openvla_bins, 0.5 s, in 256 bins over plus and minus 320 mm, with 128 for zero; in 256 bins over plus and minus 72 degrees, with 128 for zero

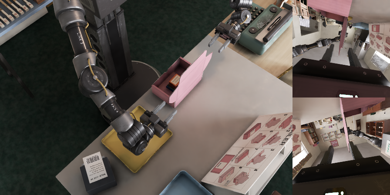R 93 46 1236, 66 -63 41, -76 -55 35, 50. L 322 -235 1380, -65 71 -26, 75 55 -36, 45. Camera 1270, -6 -49 -87

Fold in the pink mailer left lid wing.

137 122 131 128 128 128 115 128 128 128 128 128 128 104
